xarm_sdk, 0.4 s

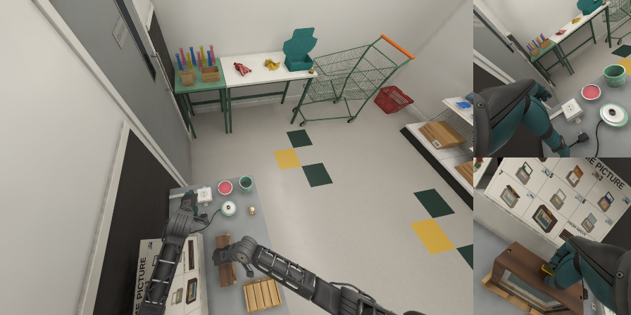R 202 56 175, -1 1 -100, -1 100 1, 9, tips 15 35 124, 21 59 125, 4 59 125, -12 54 122. L 437 143 302, 0 0 -100, -100 0 0, 96, tips 15 12 123, 21 -106 124, 4 -106 125, -13 -107 122. Base. Camera 226 -13 1066, 50 -9 -86, -19 -98 0
right.set_servo_cartesian([202.3, 55.5, 175.3, 179.6, -0.5, -179.5])
right.set_gripper_position(84)
right.move_thumb(15.1, 34.6, 124.4)
right.move_index(21.1, 59.0, 125.2)
right.move_middle(3.5, 59.1, 124.9)
right.move_ring(-12.3, 54.2, 121.8)
left.set_servo_cartesian([436.7, 143.4, 301.9, -180.0, 0.0, -90.0])
left.set_gripper_position(850)
left.move_thumb(15.0, 12.0, 123.1)
left.move_index(21.1, -105.6, 124.2)
left.move_middle(4.0, -106.2, 125.3)
left.move_ring(-12.6, -106.9, 121.5)
base.move(0.0, 0.0, 0.0)

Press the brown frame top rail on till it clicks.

right.set_servo_cartesian([202.4, 55.2, 159.3, 179.7, -0.5, -179.4])
right.set_gripper_position(0)
right.move_thumb(16.1, 46.3, 120.4)
right.move_index(20.3, 53.6, 122.8)
right.move_middle(4.6, 56.8, 123.8)
right.move_ring(-12.3, 54.1, 121.8)
left.set_servo_cartesian([436.7, 143.7, 301.9, -180.0, 0.0, -90.0])
base.move(0.1, 0.0, 0.0)
